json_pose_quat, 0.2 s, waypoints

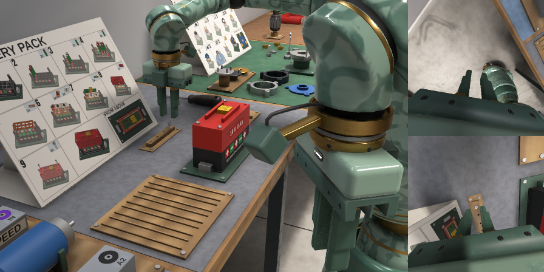R 538 -196 51, 0 1 -100, -88 48 0, 20. L 365 485 176, 0 0 -100, 14 -99 0, 21. Base. Camera 509 838 467, -5 -90 -42, -100 6 0
{"right": {"position": [0.538, -0.196, 0.051], "rotation": [0.001, -0.511, 0.860, 0.003], "gripper": 0.020}, "left": {"position": [0.365, 0.485, 0.176], "rotation": [0.001, 0.998, 0.069, 0.000], "gripper": 0.021}, "base": [0.000, 0.000, 0.000]}

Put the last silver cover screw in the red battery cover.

{"right": {"position": [0.537, -0.195, 0.039], "rotation": [-0.002, -0.511, 0.860, 0.000]}, "left": {"position": [0.364, 0.485, 0.176]}}
